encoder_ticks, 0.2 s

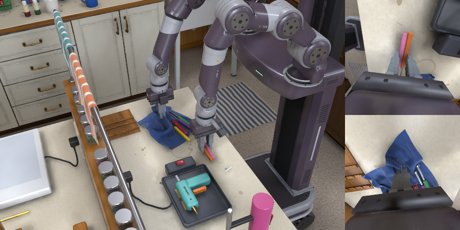R joints -14 48 26 79 3 27 -80, 484 -76 816, 0 3 -100, -100 -2 0, 2. L joints -5 44 18 108 -1 10 -83, 407 163 822, 0 0 -100, 100 2 0, 21. Torso joints 726. Base. Camera 823 1033 1780, -25 -72 -64, -93 36 -4
1887,2595,2346,2942,2086,2350,1140,2,1996,2550,2253,3281,2033,2157,1101,21,726,0,0,2048

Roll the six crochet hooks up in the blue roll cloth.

1887,2595,2346,2942,2086,2350,1141,0,1996,2557,2255,3276,2032,2153,1102,16,726,0,0,2048
